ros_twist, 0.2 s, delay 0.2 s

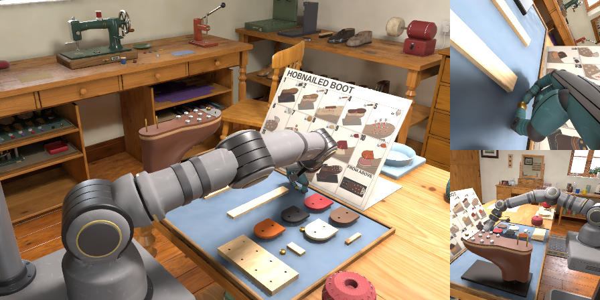R 656 84 6, 20 -5 -98, 26 96 0, 3, tips 15 27 90, 16 48 91, 6 37 57. Base. Camera -140 -553 609, 58 69 -43, 76 -64 -1

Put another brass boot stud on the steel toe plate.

twist: {linear: {x: -0.003, y: 0.005, z: 0.041}, angular: {x: 0.00, y: 0.00, z: 0.00}}
gripper: {position: 0.000}
thumb: {thumb_x: 0.000, thumb_y: 0.000, thumb_z: 0.000}
index: {index_x: 0.000, index_y: 0.000, index_z: 0.000}
middle: {middle_x: 0.000, middle_y: 0.000, middle_z: 0.000}
cmd_vel: {linear: {x: 0.000, y: 0.000}, angular: {z: 0.00}}
